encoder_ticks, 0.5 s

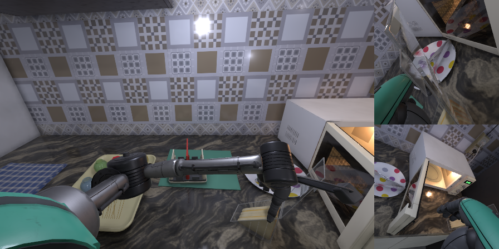R joints -2 132 36 115 113 -65 48, 428 -205 396, 0 0 -100, 100 0 0, 96, tips 15 -12 123, 21 106 124, 4 106 125, -13 107 122, -28 104 102. L joints 66 31 -65 115 37 -95 68, 472 31 135, 0 0 -100, -100 2 0, 90, tips 15 5 124, 24 -99 126, 6 -99 125, -10 -40 66, -21 -39 60. Torso joints 318. Base. Head 34 23. Camera 103 51 516, 74 52 -43, 56 -83 -3
2027,3551,2457,3362,3333,1303,2593,96,15,-12,123,21,106,124,4,106,125,-13,107,122,-28,104,102,2796,2401,1304,3358,2465,962,2817,90,15,5,124,24,-99,126,6,-99,125,-10,-40,66,-21,-39,60,318,0,0,2048,2438,2307

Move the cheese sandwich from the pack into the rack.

2027,3552,2458,3362,3333,1303,2594,96,15,-12,123,21,106,124,4,106,125,-13,107,122,-28,104,102,2789,2414,1296,3356,2461,984,2815,90,15,5,124,24,-99,126,6,-99,125,-11,-40,66,-21,-40,60,317,0,0,2048,2438,2307
